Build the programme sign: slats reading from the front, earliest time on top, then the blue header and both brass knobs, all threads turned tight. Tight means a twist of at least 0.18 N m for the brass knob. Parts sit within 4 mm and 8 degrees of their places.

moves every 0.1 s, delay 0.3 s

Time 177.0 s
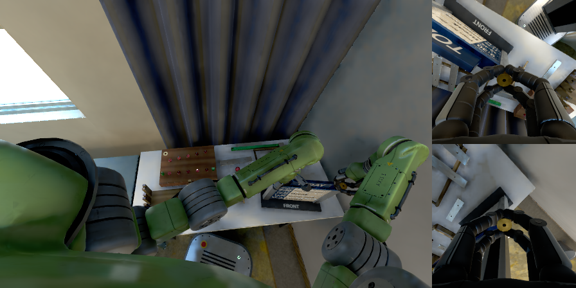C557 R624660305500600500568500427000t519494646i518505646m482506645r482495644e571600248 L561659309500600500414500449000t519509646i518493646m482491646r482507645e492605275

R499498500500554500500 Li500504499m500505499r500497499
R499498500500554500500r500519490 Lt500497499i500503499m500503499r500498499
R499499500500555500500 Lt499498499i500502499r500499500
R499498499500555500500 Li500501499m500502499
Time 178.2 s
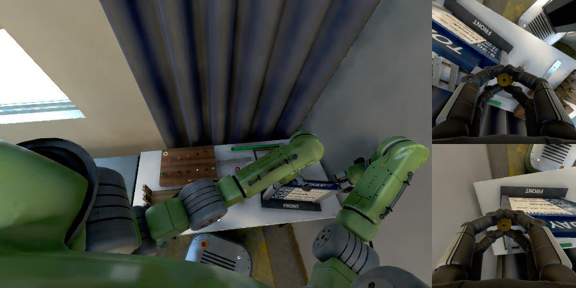C557 R624660305500600500401500512000t519495645i518505645m482506645r482495644e572613249 L561659309500600500414500449000t519508647i518494646m482492647r482506646e492605275

R498498499500554500500
R499499499500554500500
R499499500500554500500
R499498499500554500500e501502501
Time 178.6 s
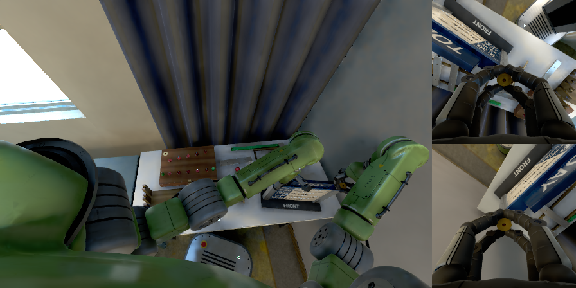C557 R624660305500600500441500580000t519495645i518505645m482506645r482495644e573617250 L561659309500600500414500449000t519508647i518494646m482492647r482506646e492605275

R499499499500554500500e500498500
R499499499500555500500e500499500
R499498499500555500500e500500501
R499498500500555500500e500500501
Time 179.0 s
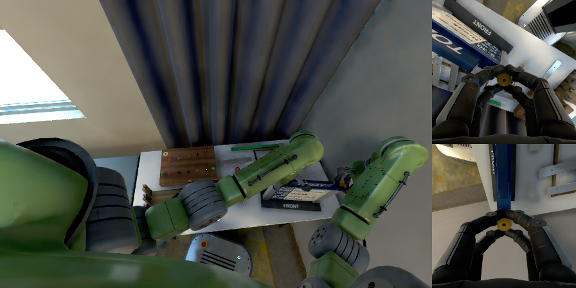C557 R624660305500600500517500598000t519495645i518505645m482506645r482495644e574621251 L561660309500600500414500449000t519508647i518494646m482492647r482506646e492606274

R499498500500554499500t499511494i500484491m500485492r500513493
R498498499500554499500t500502499i500496499m500497499r500502500
R498499499501551500500t500495501i500506501m500506502r500493502
R499499499501532500500t500490501i500511501m500510502r500489502
